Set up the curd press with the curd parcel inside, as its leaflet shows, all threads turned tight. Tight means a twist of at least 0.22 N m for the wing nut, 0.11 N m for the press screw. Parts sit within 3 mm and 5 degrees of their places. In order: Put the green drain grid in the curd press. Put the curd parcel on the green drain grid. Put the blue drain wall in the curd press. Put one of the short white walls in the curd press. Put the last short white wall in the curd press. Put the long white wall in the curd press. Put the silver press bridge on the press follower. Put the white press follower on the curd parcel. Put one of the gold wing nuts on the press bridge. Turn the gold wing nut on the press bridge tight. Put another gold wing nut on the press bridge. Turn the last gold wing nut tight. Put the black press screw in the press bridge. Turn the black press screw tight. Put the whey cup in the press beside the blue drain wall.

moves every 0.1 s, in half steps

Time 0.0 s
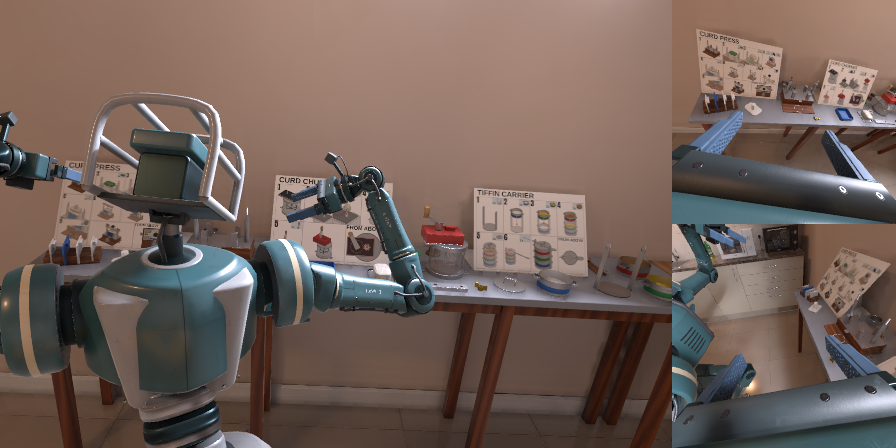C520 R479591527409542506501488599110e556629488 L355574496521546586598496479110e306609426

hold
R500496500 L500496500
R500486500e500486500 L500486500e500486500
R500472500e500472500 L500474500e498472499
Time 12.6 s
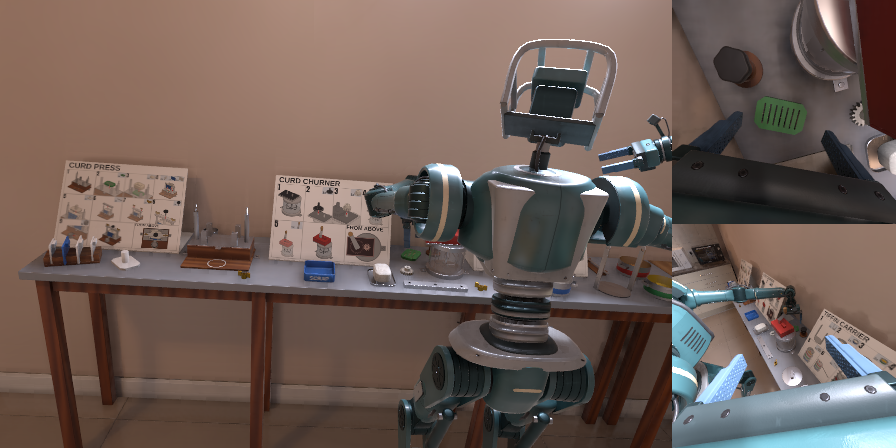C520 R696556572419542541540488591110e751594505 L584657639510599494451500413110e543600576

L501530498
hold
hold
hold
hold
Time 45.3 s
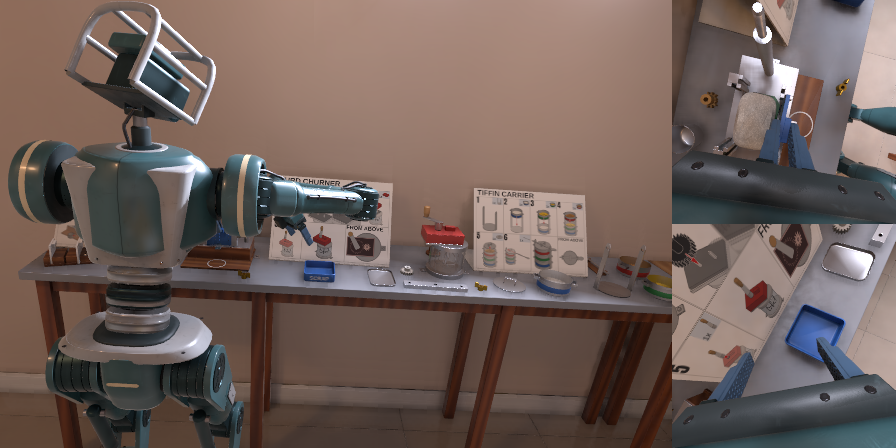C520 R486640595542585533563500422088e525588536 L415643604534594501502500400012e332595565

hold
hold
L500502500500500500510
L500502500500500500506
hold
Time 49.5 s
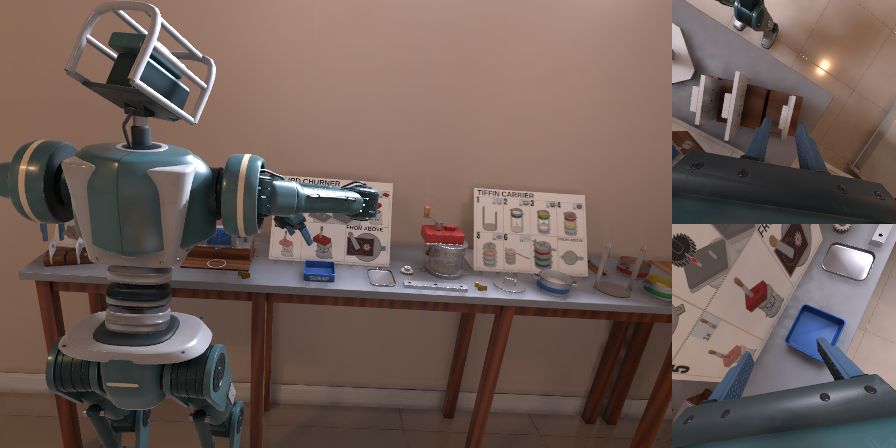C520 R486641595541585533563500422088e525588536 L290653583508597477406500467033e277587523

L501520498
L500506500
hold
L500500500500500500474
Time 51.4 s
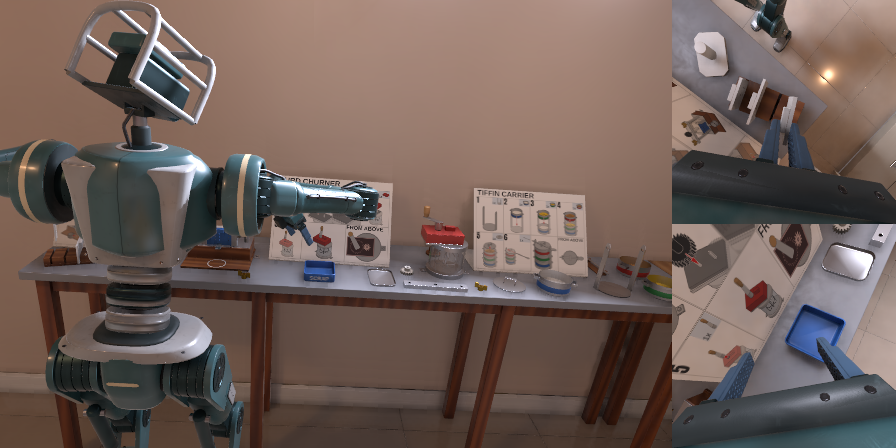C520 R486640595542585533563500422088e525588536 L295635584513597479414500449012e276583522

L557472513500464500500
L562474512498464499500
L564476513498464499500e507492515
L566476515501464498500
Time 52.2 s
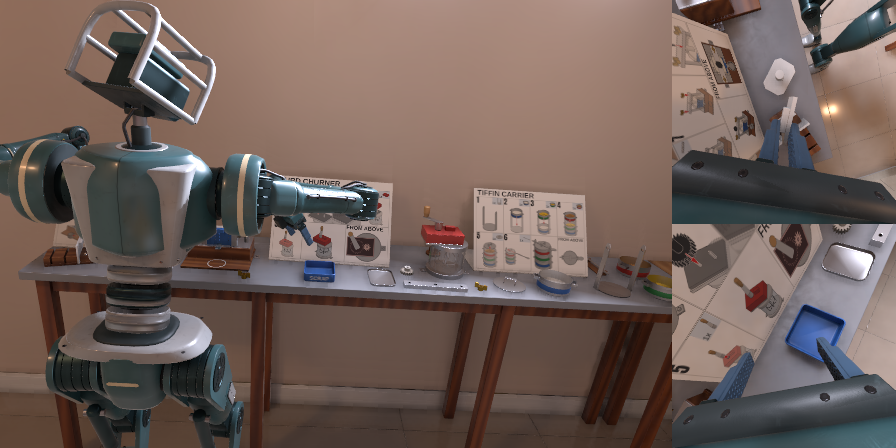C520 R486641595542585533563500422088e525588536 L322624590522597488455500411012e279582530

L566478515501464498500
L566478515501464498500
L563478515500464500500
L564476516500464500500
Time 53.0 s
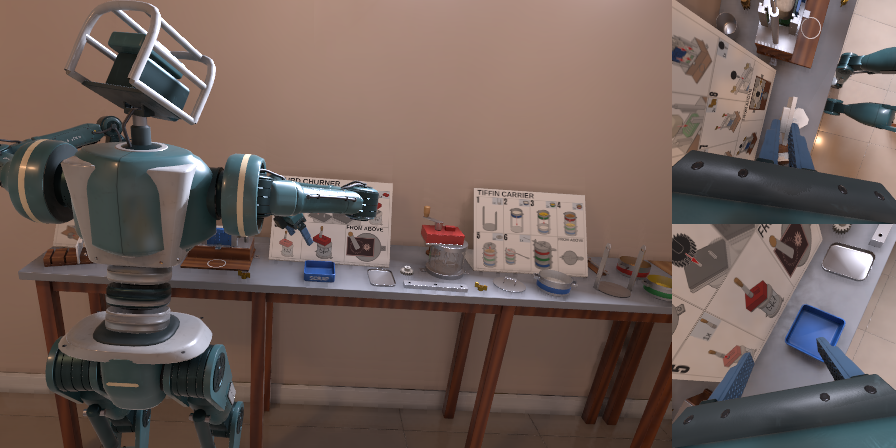C520 R486640595542585533563500422088e525588536 L351614598525597502509500400012e289581543

L563478515500464497500
L564476513501464498500
L561478514500464500500
L564478513500464500500
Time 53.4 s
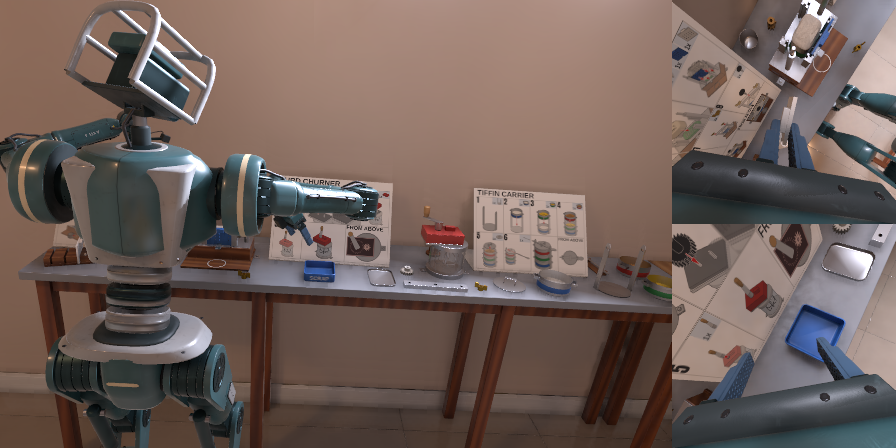C520 R486640595542585533563500422088e525588536 L365609601523597509537500407012e297577551

L563478515500464500500
L563478515501462498500
L561476514501464498500
L561478514500464500500
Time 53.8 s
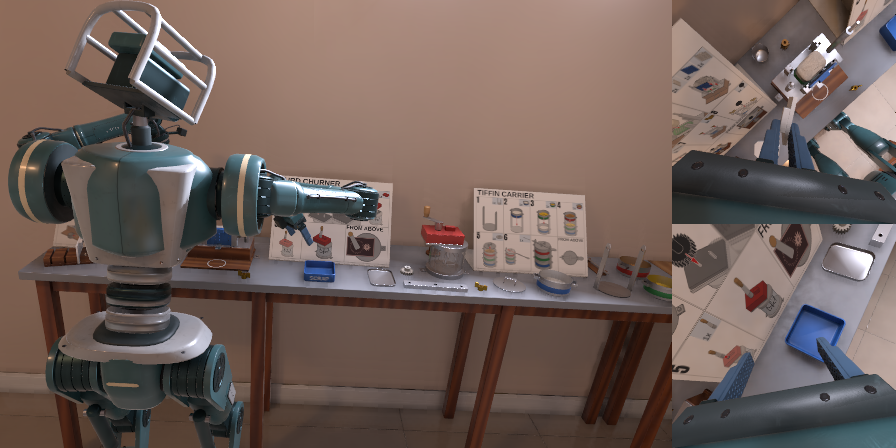C520 R486640595542585533563500422088e525588536 L379604605520597515561500421012e308574559

L561480514500464500500
L555486512501464498500
L549494510501464498500
L545504510500464500500
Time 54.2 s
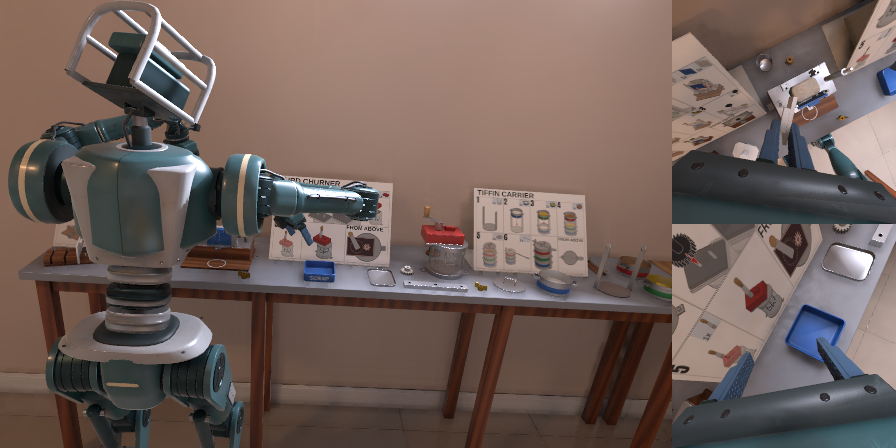C520 R486640595542585533563500422088e525588536 L392601608515597520581500441012e320570564

L537512509500464500500
L531520508500464500500
L525530506501464498500
L520538507501464498500
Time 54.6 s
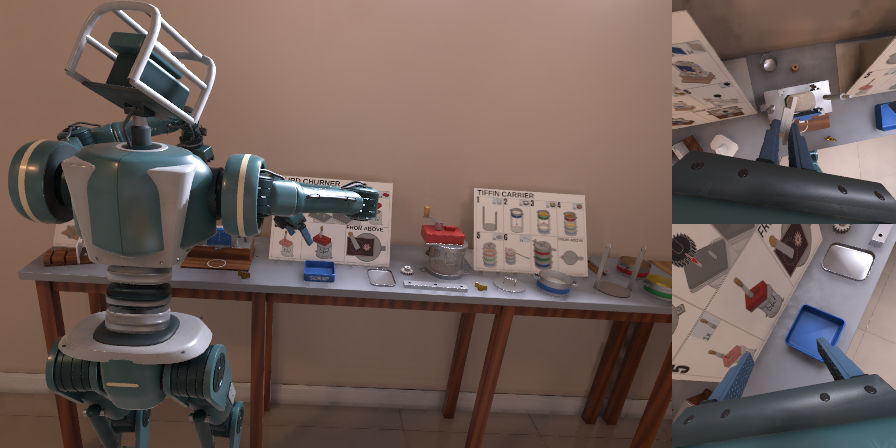C520 R486641595542585533563500422088e525588536 L399606610509597524594500466012e328570567

L512546504500464500500
L507556500500464500500
L502566501500466500500
L500572500500470500500
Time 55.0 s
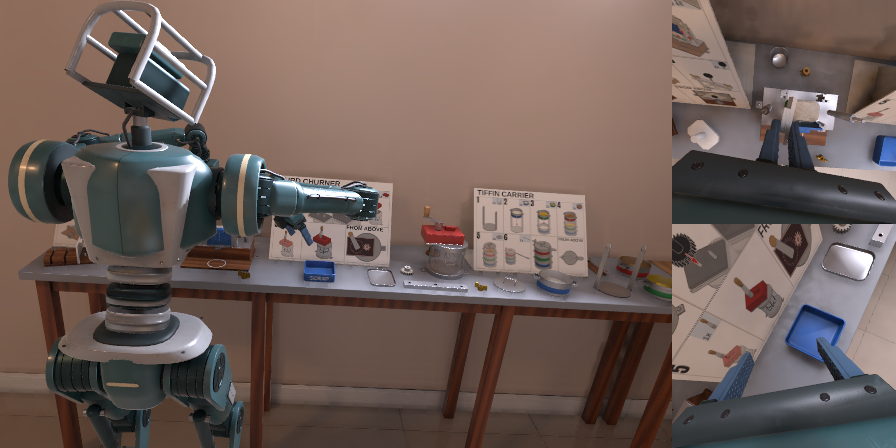C520 R486640595541585533563500422088e525588536 L401618610502597525600500493012e332576568

L497564500500482500500
L498552499500492500500
L500530500
hold
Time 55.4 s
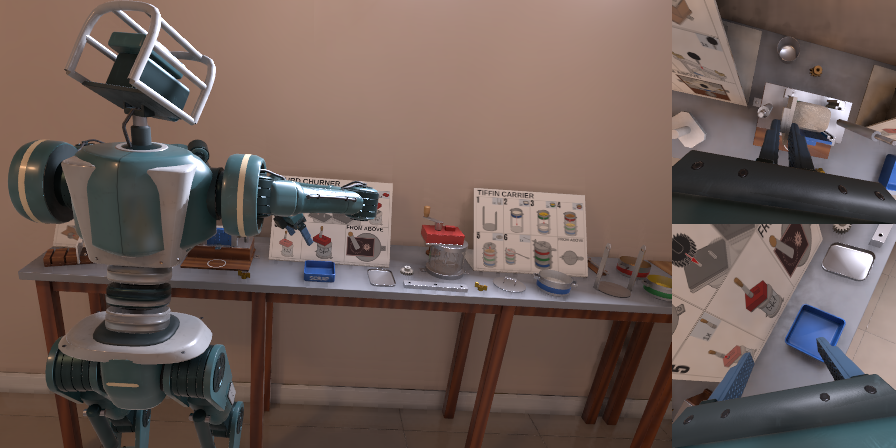C520 R486641595542585533563500422088e525588536 L401630610499597525600500503012e333581567

hold
hold
hold
L499504502
L499508502497500500500
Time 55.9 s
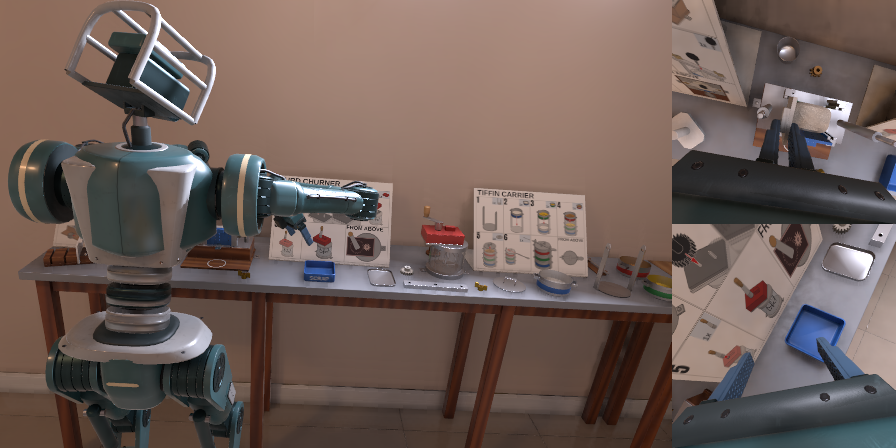C520 R486641595542585533563500422088e525588536 L401630611499597525600500502012e333581567

L499512502
L500512500
L500512500
L500510500
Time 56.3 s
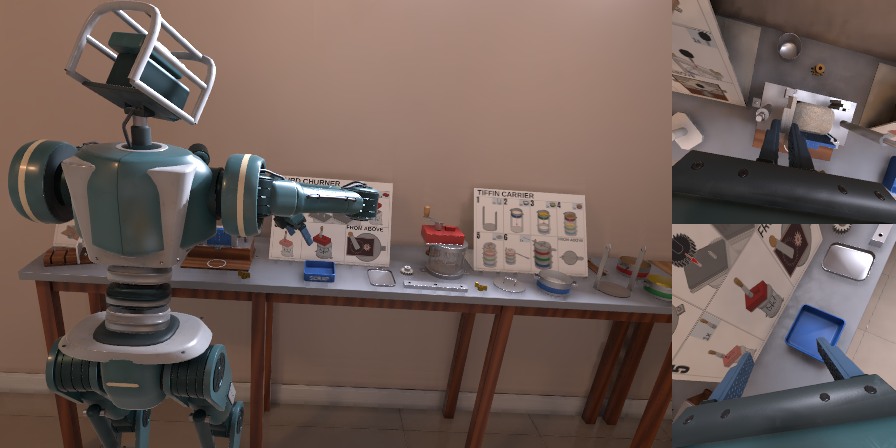C520 R486641595542585533563500422088e525588536 L400633611499597524600501502012e333583567

L500506500
hold
hold
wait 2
L500514500
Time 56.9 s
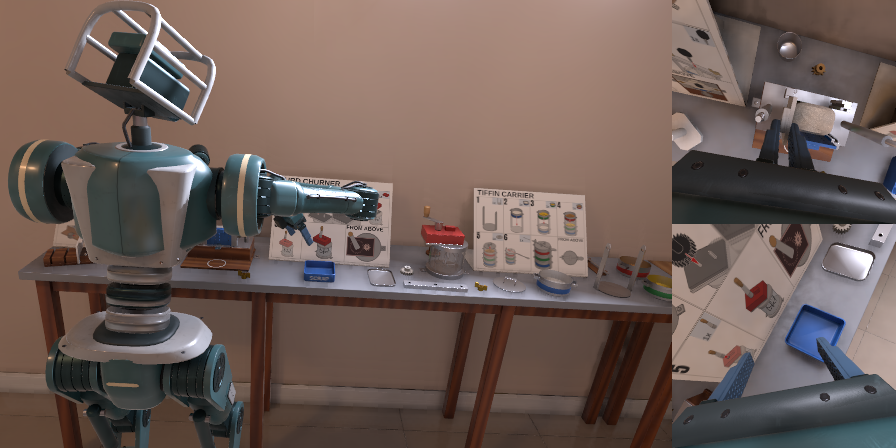C520 R486641595542585533563500422088e525588536 L401634611499597524600500502012e333583567

L500528500
L500536500
L500538500
L500532500
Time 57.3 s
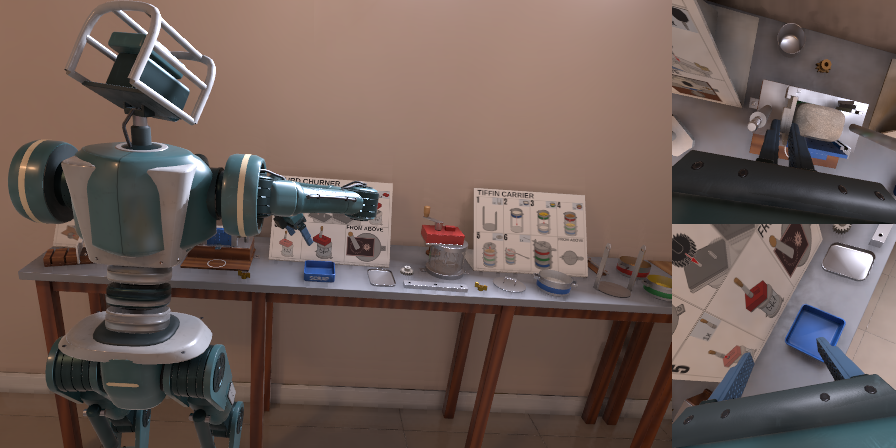C520 R486641595541585533563500422088e525588536 L400642611499597524600501503012e333587567

L500522500
L501510498
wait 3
L500500500
hold
hold
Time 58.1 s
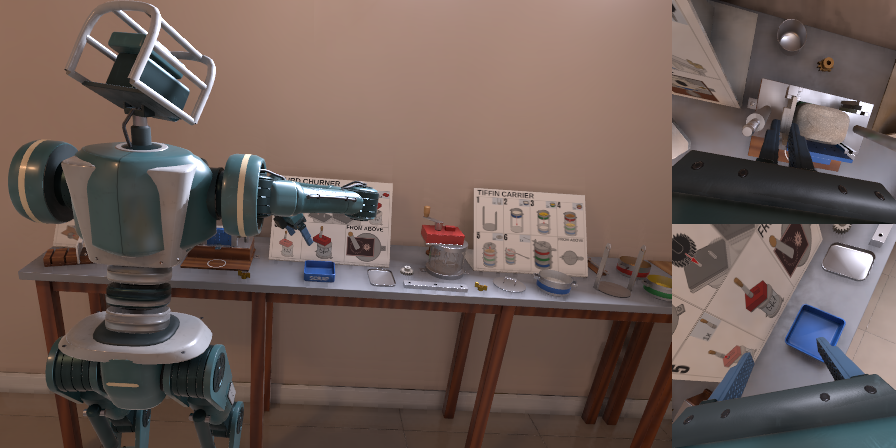C520 R486641595542585533563500422088e525588536 L400644611499597524600501503012e333588567

L500500500500500500510
L500500500500500500505
hold
hold
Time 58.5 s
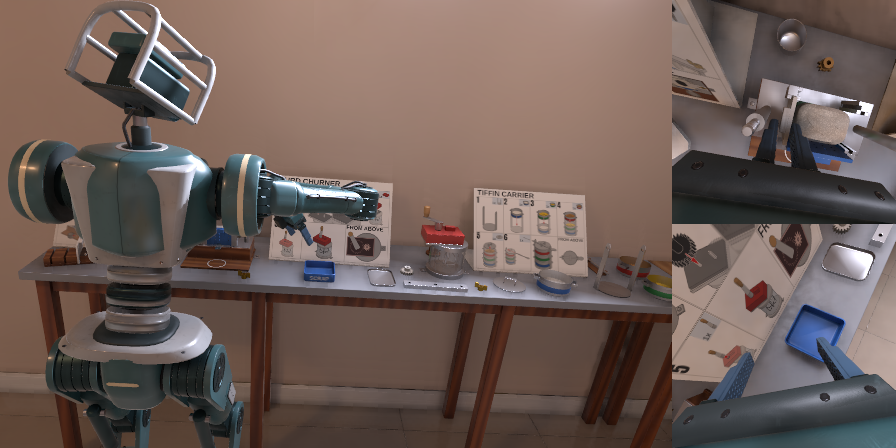C520 R486641595542585533563500422088e525588536 L400644611499597524600501503017e333588567

L500490500
L500470500
L488458486
L468458465504496501500e453474494
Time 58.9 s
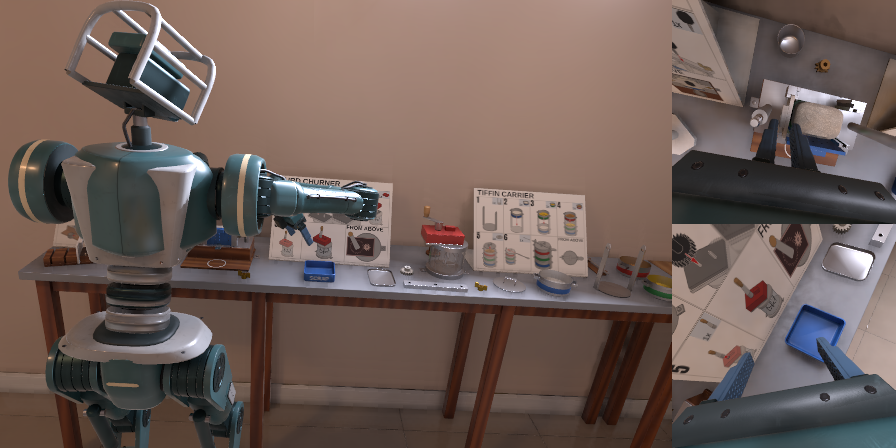C520 R486641595541585533563500422088e525588536 L400638609499597524600500502017e332586567

L449472444507494500513
L439490430506492499500
L434504424504490501500
L432506423506492502500
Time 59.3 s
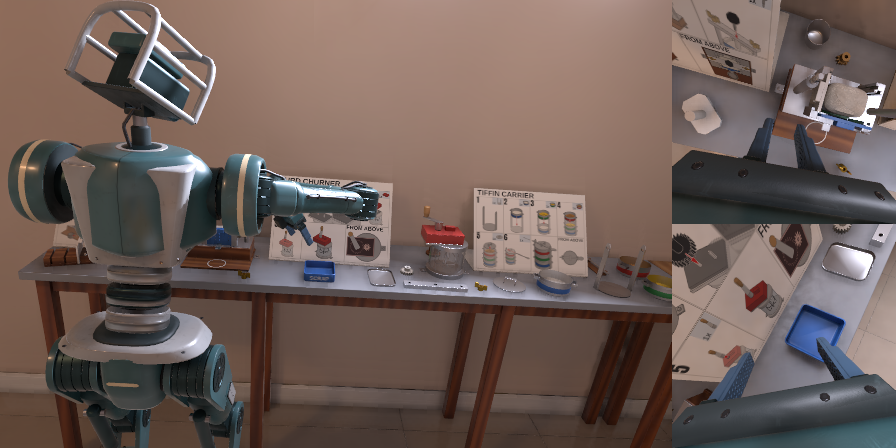C520 R486641595541585533563500422088e525588536 L387635595497596529600500508030e316584562

L429506423506492502500
L427506424506490502500
L421506432506490502500
L414506444507490500500
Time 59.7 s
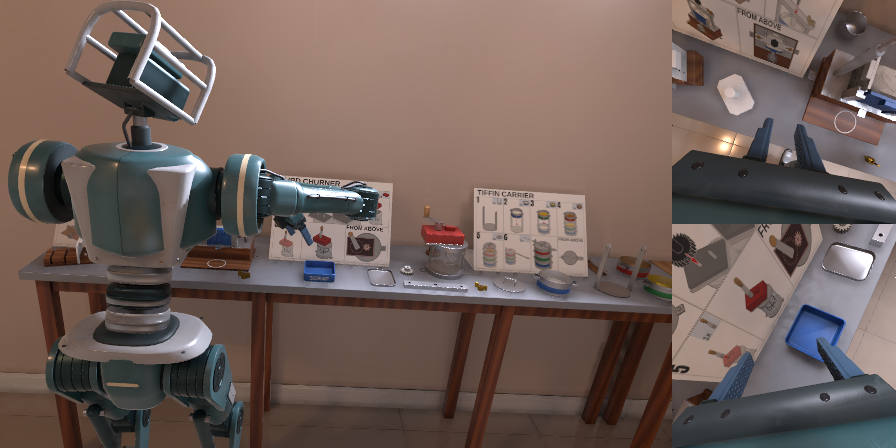C520 R486641595541585533563500422088e525588536 L371636578494594534599500515030e300585553

L407506459507490500500
L398506475506490502500e416488414
L399508494508490503500e423482409
L399506514508488503500
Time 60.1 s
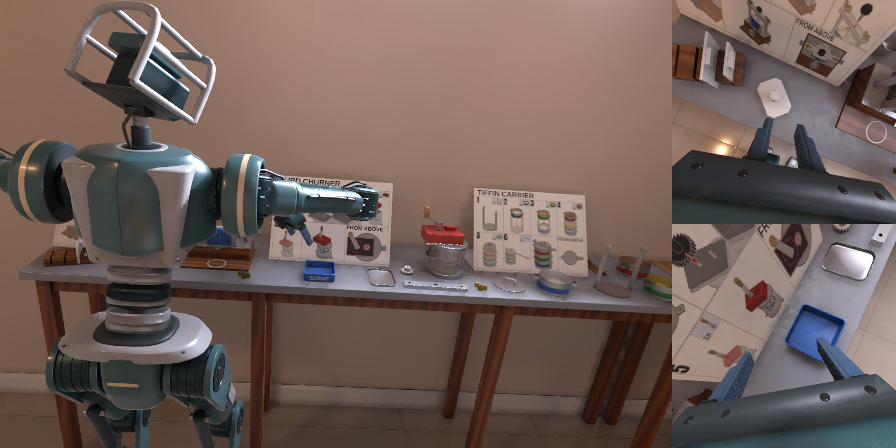C520 R486641595541585533563500422088e525588536 L350637572491591540597500523030e282583534

L400504530508490503500
L403504540508492503500
L406510546506492502500
L414516549506492502500
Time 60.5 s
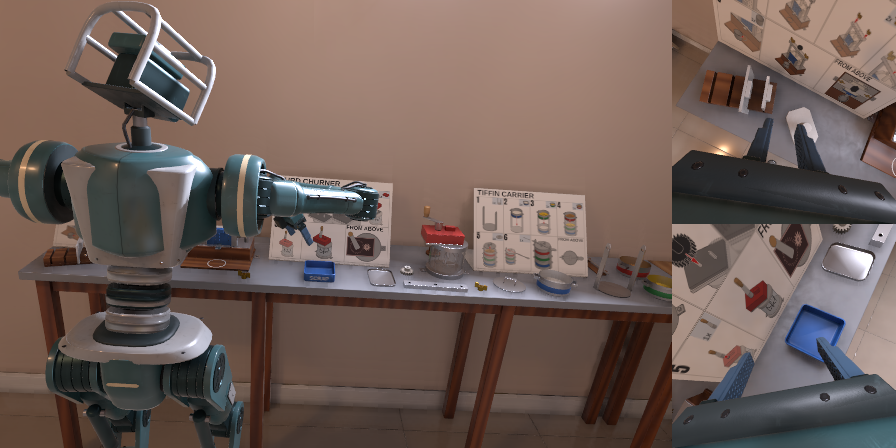C520 R486640595541585533563500422088e525588536 L328638580487589544596500530030e273580515

L437526541506494502500
L467538526
L486534512
L498516503
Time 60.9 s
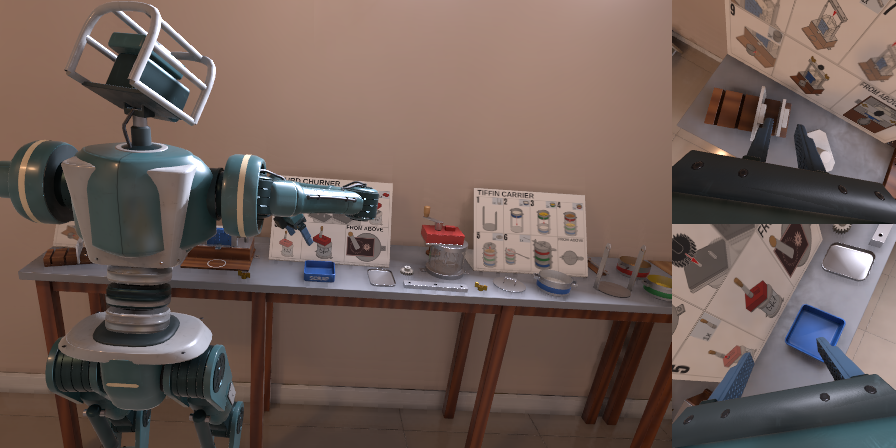C520 R486641595542585533563500422088e525588536 L318645586485588545595500532030e272581512

hold
hold
hold
hold
L498520506500498500500
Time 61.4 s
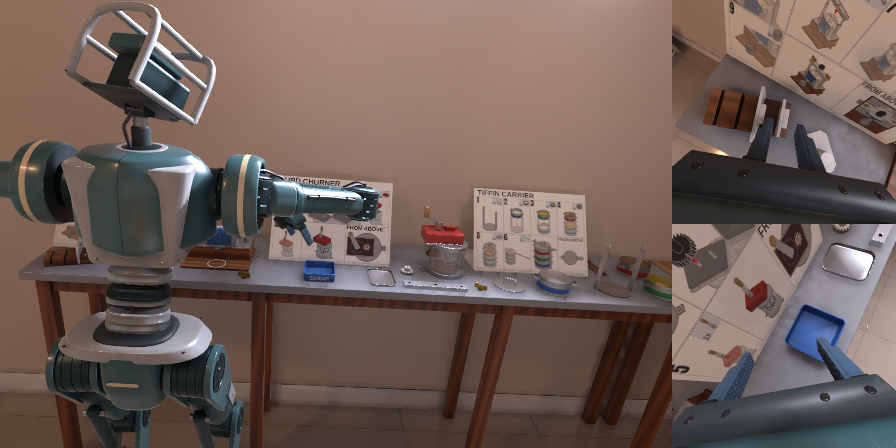C520 R486640595541585533563500422088e525588536 L318646586485588546595500532030e272582513

L496538512
L496542512499498502500
L497536508
L498520503500500500500e501498506
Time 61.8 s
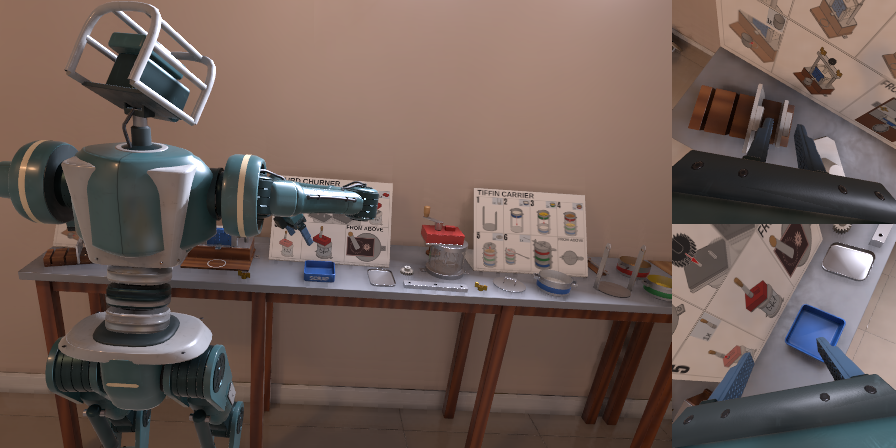C520 R486641595541585533563500422088e525588536 L318655588483588545594501534030e273584516

hold
hold
L500500500500500500477
hold
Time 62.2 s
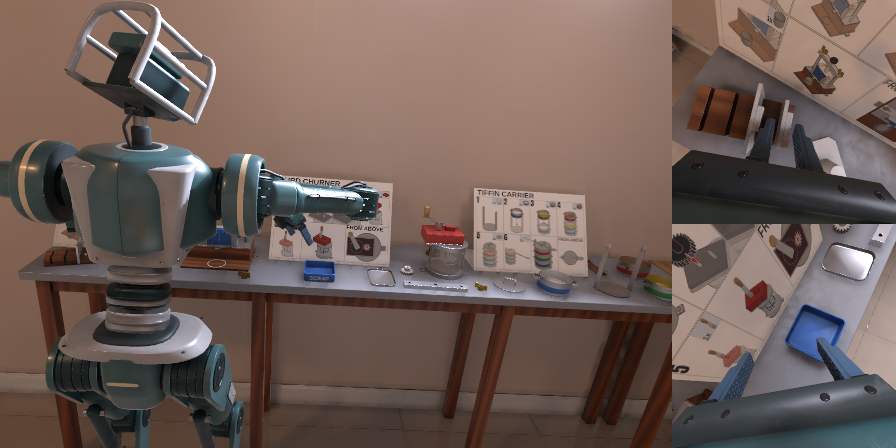C520 R486641595542585533563500422088e525588536 L317655588484588545594500533022e274584516

hold
hold
hold
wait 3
L500478500
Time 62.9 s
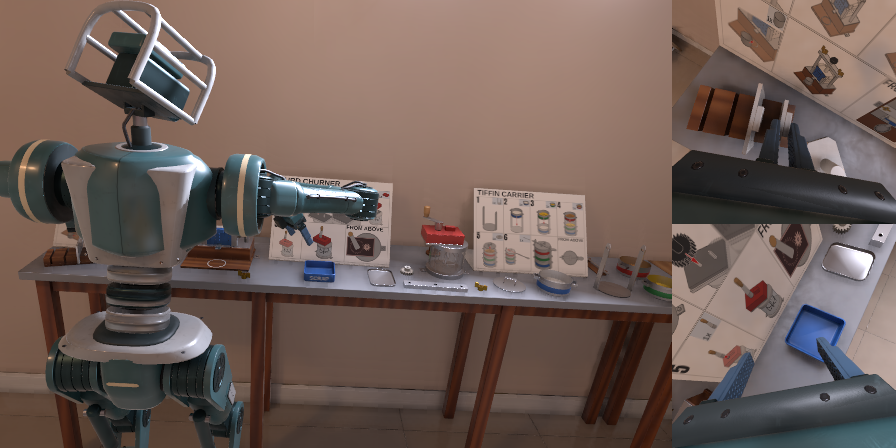C520 R486641595542585533563500422088e525588536 L317655588484588545594500533012e274584516

L503456500
L510446500
L526444498500502500500
L555454495500504500500
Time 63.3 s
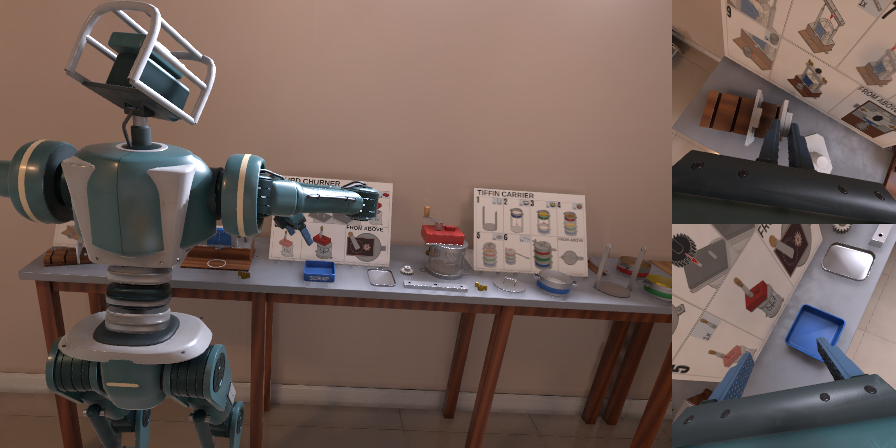C520 R486640595542585533563500422088e525588536 L320644588484588545594500533012e273581516

L586466490500506500500
L601472488500508500500e536506574
L606472489500508500500e546502584
L606472492500508500500e554500587
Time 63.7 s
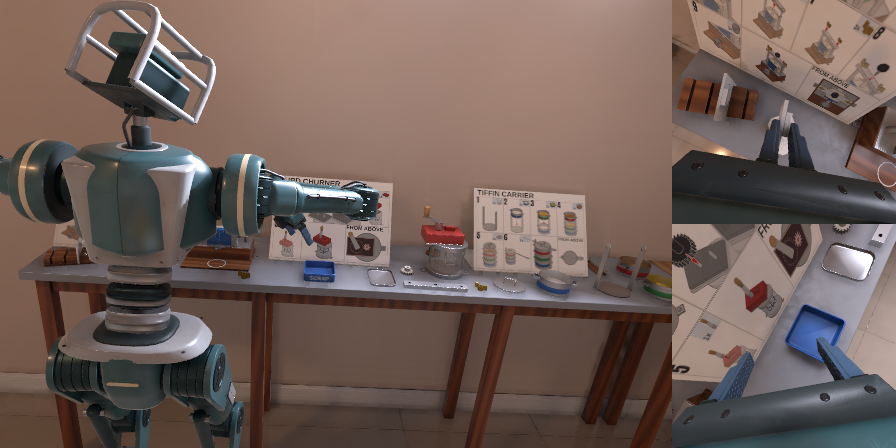C520 R486640595542585533563500422088e525588536 L341637586486588546596501528012e280582531

L607474495498508499500
L606474499500508500500
L607474505500508500500
L606472513501508498500
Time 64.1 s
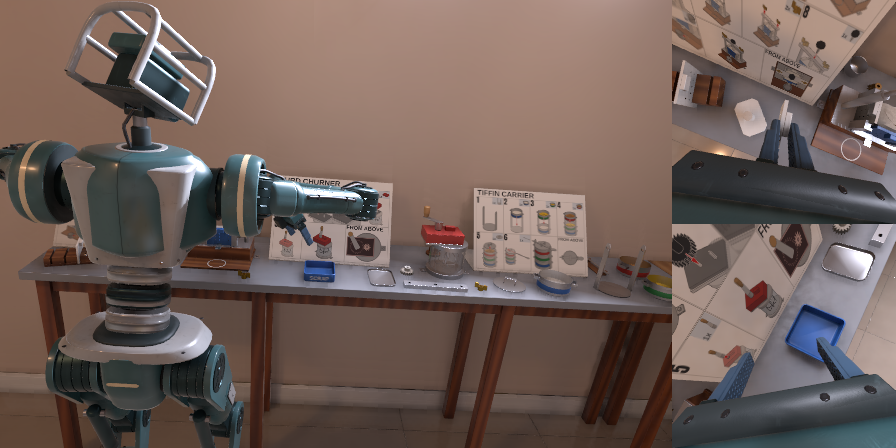C520 R486640595542585533563500422088e525588536 L365631586489588546598501521012e297583551

L604474519501508498500e591486562
L603474524500508500500
L603474531500508500500
L600474539501508498500
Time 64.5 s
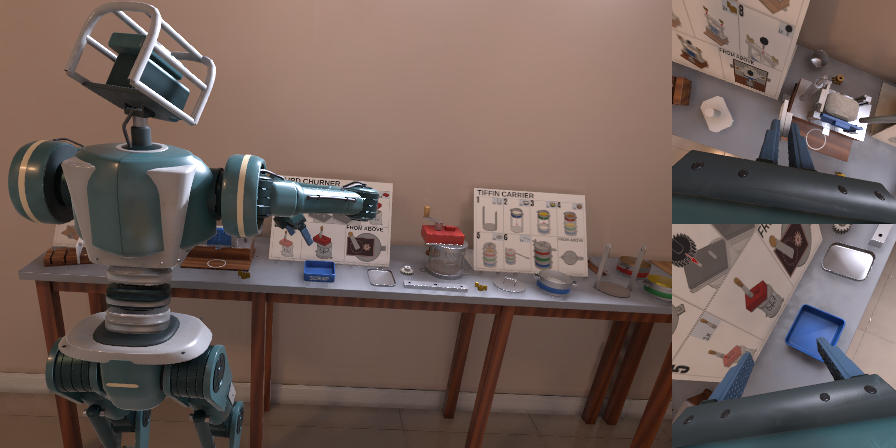C520 R486641595542585533563500422088e525588536 L388625592492588547599501516012e318580563

L598474545501508498500
L594476547501508498500
L595476550501510498500
L596480551501510498500
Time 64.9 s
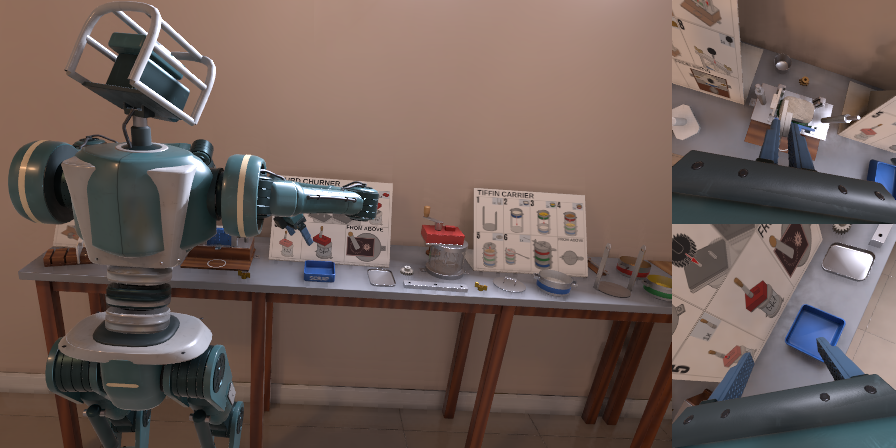C520 R486640595542585533563500422088e525588536 L409620603495588547600500510012e338577569

L593488549503510500500
L576512541503508500500
L557536533503508500500
L531552519501506498500
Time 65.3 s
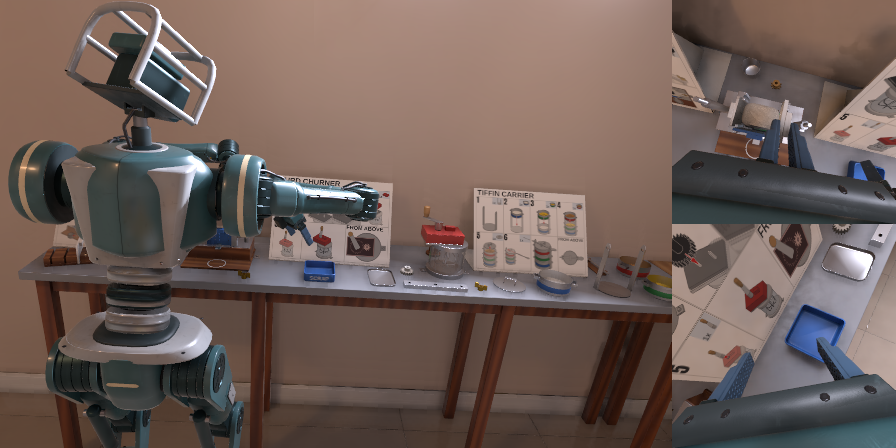C520 R486641595542585533563500422088e525588536 L427622612498588548600501503012e355577569

L507552507
L496532502
hold
hold
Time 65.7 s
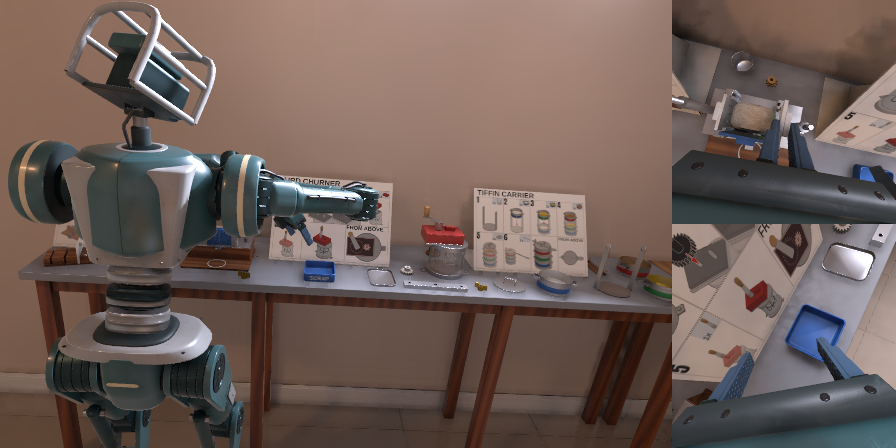C520 R486641595541585533563500422088e525588536 L427629613499588548600500502012e356581568

hold
hold
L500506503
L499510504499500502500
L500512503
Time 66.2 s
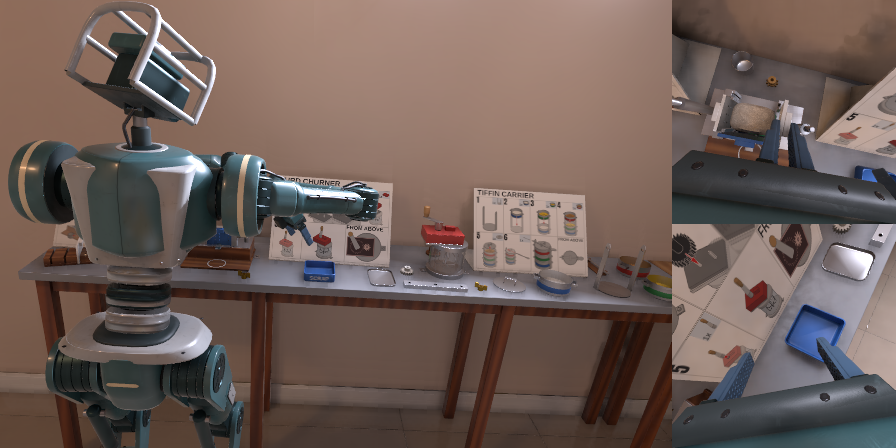C520 R486641595542585533563500422088e525588536 L427630614498588547600501503012e356582568

L500514500
L500514500
L500512500
hold
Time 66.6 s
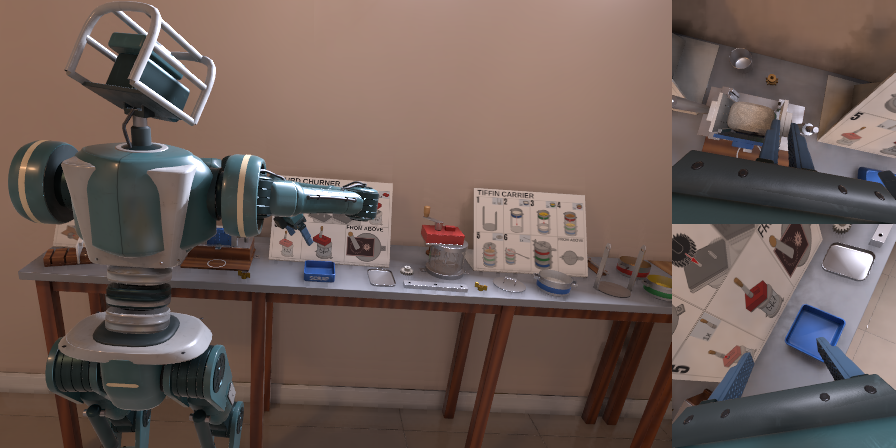C520 R486641595542585533563500422088e525588536 L427633614498588547600500502012e356583568

hold
hold
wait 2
L500514500
L500528500
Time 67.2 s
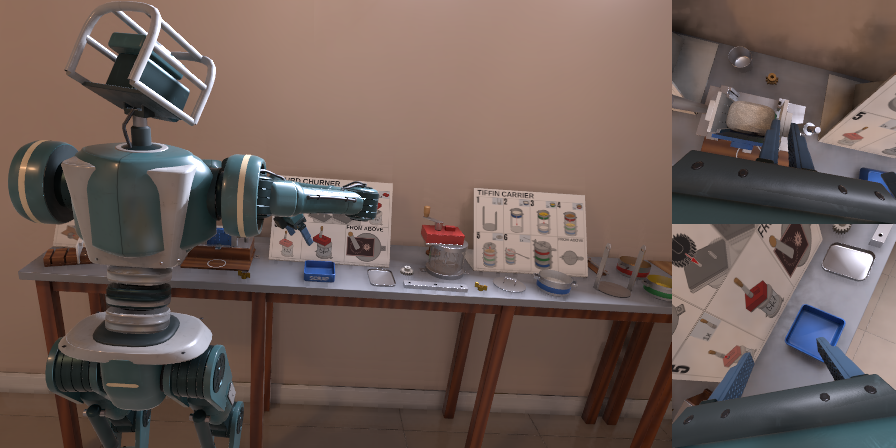C520 R486640595542585533563500422088e525588536 L427635614498588547600501502012e356584568

L500538500
L500540500
L500532500
L500522500
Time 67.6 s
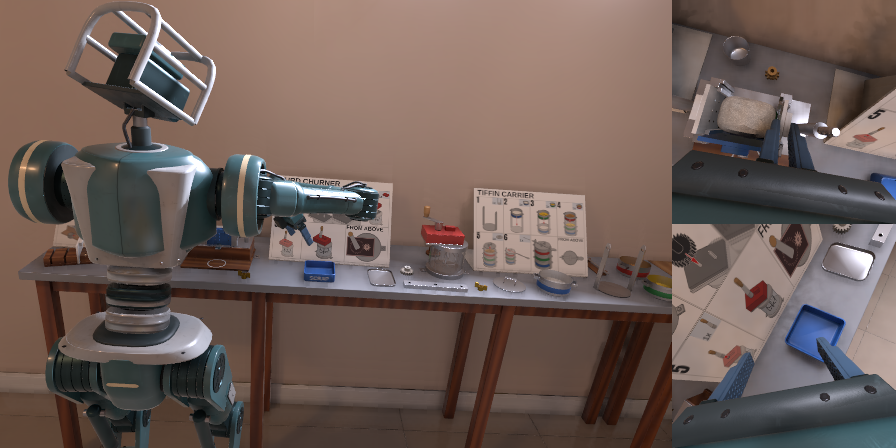C520 R486641595541585533563500422088e525588536 L427643614498588547600501503012e357588567

hold
L500504497
hold
hold
hold
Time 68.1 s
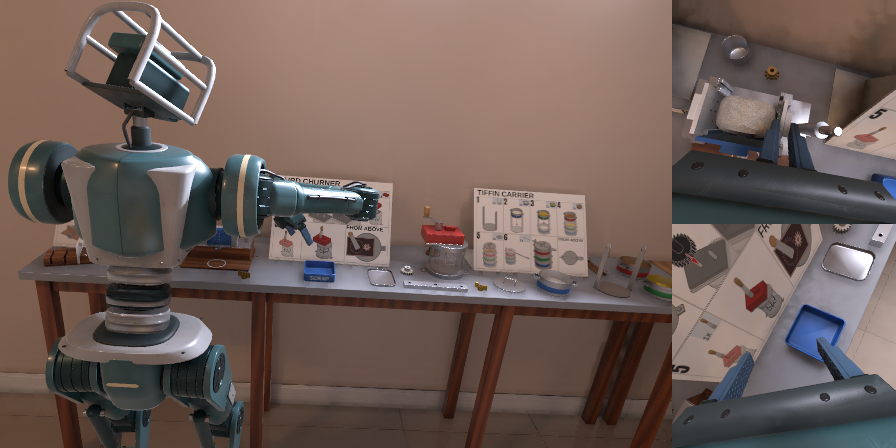C520 R486640595542585533563500422088e525588536 L427643614498588548600500503012e357588567

L500504500497500500510
L500504500497500500506
L500500500500500500500
hold
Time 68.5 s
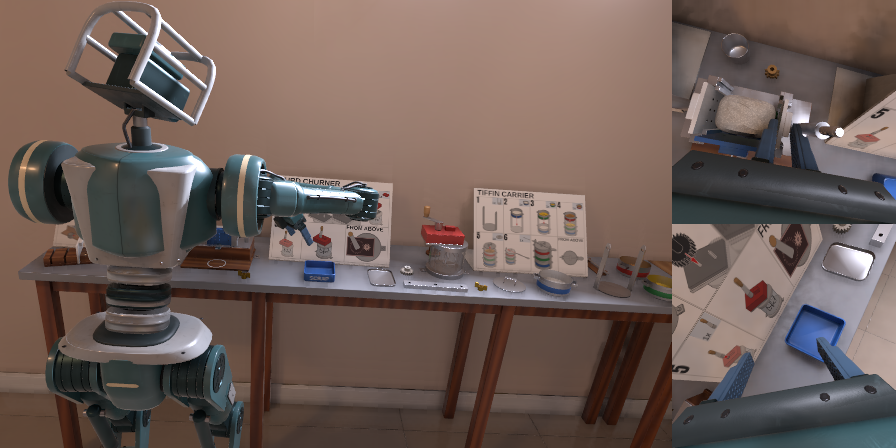C520 R486641595541585533563500422088e525588536 L427644613498588547600501502018e357589567

hold
hold
L500488500
L500468500
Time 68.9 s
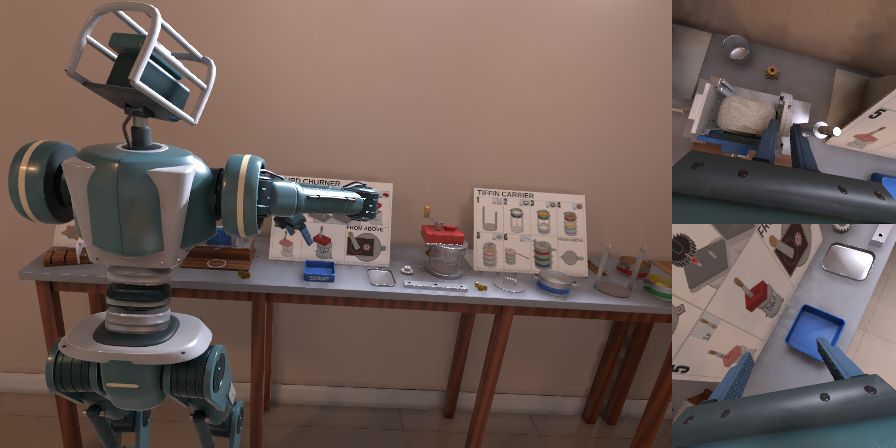C520 R486641595541585533563500422088e525588536 L427642613498588547600501503018e357588567

L484458491500498500500
L457458477498496499500
L433470467496494499500
L417490458496494499500
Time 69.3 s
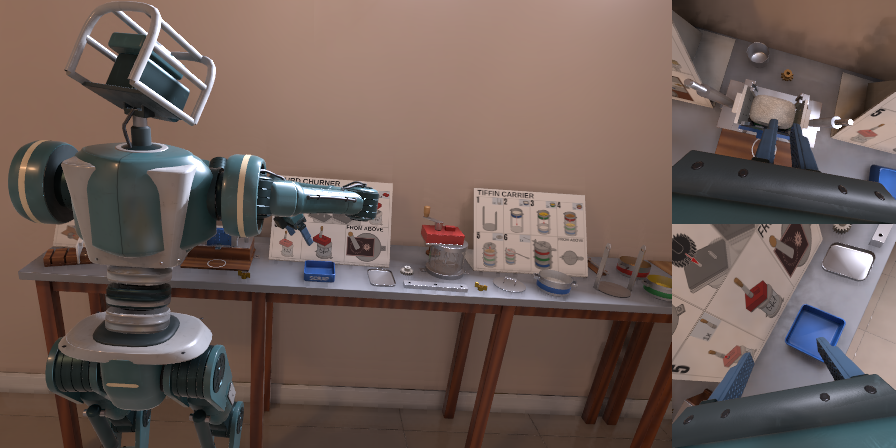C520 R486640595541585533563500422088e525588536 L417634608497589546600500506018e347584569

L407504451497492500500
L404506449497492500500e409496490
L406506453496492499515e411496484
L404508452494492501500
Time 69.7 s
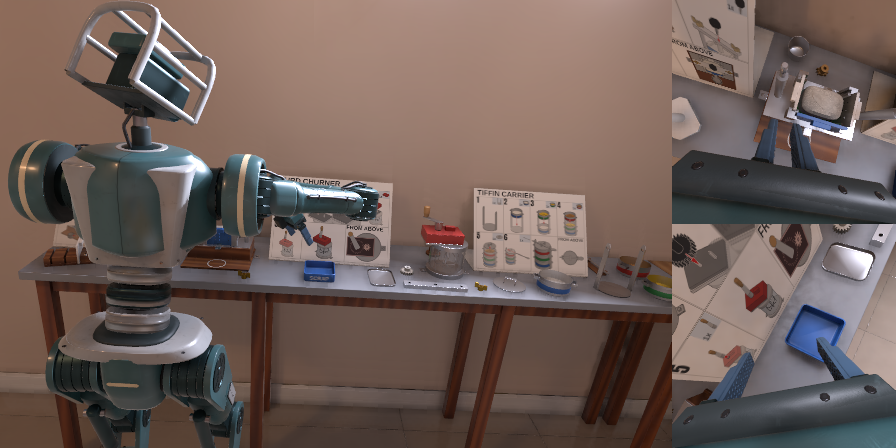C520 R486641595541585533563500422088e525588536 L396635597495590544599500511024e327584566

L403508454494492501500
L401508457494492501500
L401506464496492499500
L399506470496492499500
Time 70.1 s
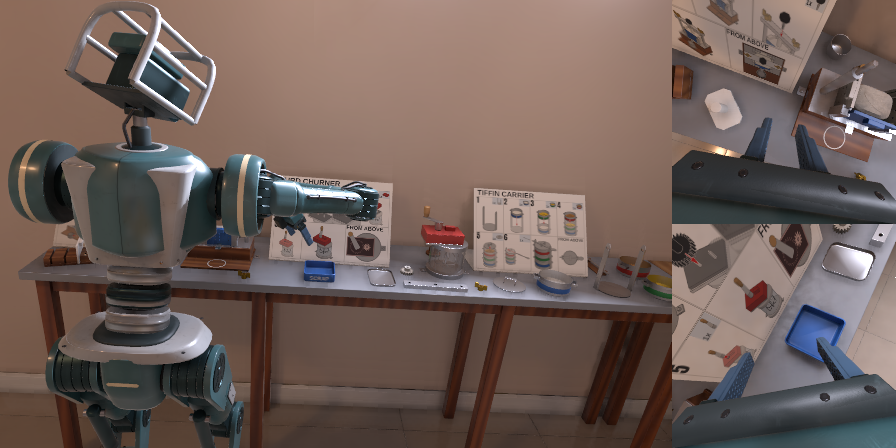C520 R486641595541585533563500422088e525588536 L374636587493591542599499517033e306585557

L395506475494492501500
L396506481494492501500
L394506487496492499500e416486418
L394506491496492499500e424480414
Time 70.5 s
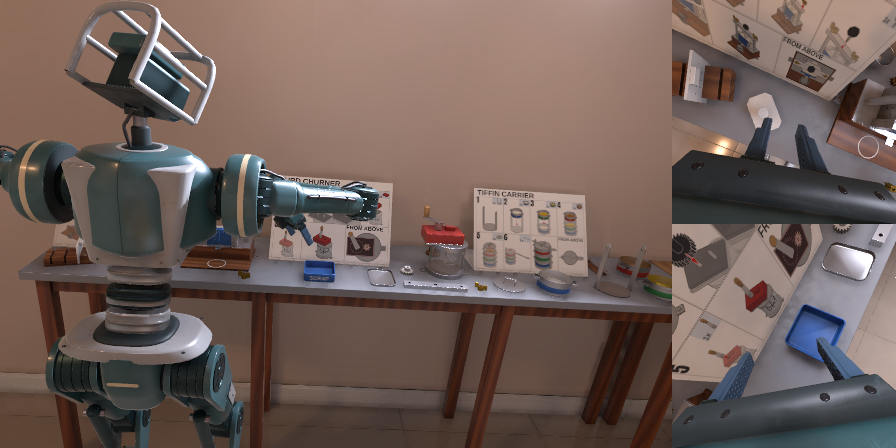C520 R486641595541585533563500422088e525588536 L351637583492592538597500523033e287583540

Re502492501 L395506497497492500500
L394504504497492500500
L395504507496492499500
L395506507496492499500
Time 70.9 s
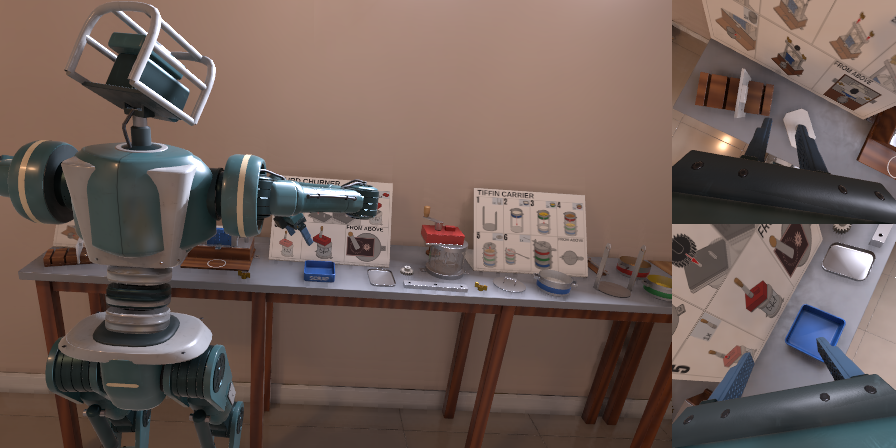C520 R486640595541585533563500422088e525587536 L328638583490593535596499529033e275580521

L398508509497494500500
L404516508497494500500
L425526509
L460540508500498500500
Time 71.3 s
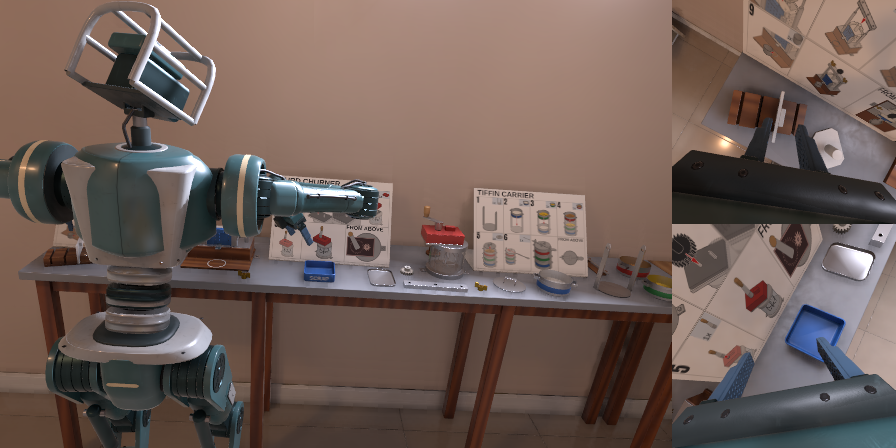C520 R486640595541585533563500422088e525587536 L309643584489594533595500532033e271579508

L485536507500498500500
L498518503
hold
hold
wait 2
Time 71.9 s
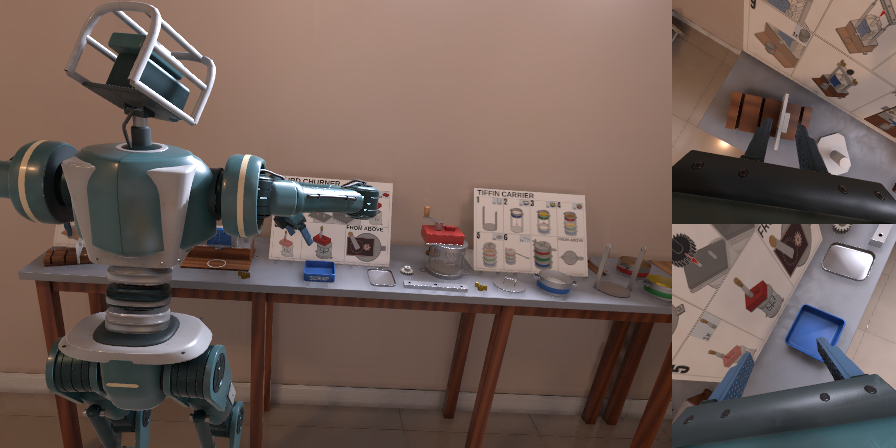C520 R486641595541585533563500422088e525587536 L308646585489594533595500533033e271580508

L500518503499500502500
L500538507
L500542507
L499534504
